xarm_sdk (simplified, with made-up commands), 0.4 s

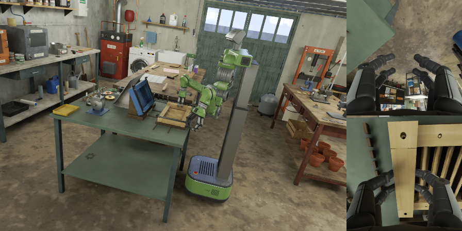R 412 15 73, 0 0 -100, 1 100 0, 37, tips 18 -25 146, 18 27 146, -18 27 146, -18 -25 146. L 241 619 159, 27 33 -90, -76 65 1, 40, tips 19 28 146, 18 -28 146, -18 -28 146, -18 28 146. Base. Camera 160 2053 833, 14 -91 -39, -97 -21 14
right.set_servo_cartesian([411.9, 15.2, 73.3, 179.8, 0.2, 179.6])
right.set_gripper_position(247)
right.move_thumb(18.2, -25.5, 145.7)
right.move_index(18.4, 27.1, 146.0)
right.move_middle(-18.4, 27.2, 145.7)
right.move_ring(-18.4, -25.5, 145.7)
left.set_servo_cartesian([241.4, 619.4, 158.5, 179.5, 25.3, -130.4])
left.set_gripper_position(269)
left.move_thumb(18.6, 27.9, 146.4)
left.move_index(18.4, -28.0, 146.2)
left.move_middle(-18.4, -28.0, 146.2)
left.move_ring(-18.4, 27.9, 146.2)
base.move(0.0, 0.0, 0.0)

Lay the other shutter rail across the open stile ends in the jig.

right.set_servo_cartesian([411.1, 15.6, 62.4, 179.8, 0.2, 179.6])
right.set_gripper_position(148)
right.move_thumb(18.8, 12.2, 125.6)
right.move_index(18.4, -25.1, 113.0)
right.move_middle(-18.4, -24.6, 113.5)
right.move_ring(-18.4, 25.0, 113.7)
left.set_servo_cartesian([241.3, 619.3, 158.6, 179.5, 25.2, -130.4])
left.set_gripper_position(268)
left.move_index(18.4, -27.5, 146.9)
left.move_middle(-18.4, -27.5, 146.9)
left.move_ring(-18.4, 27.6, 146.3)
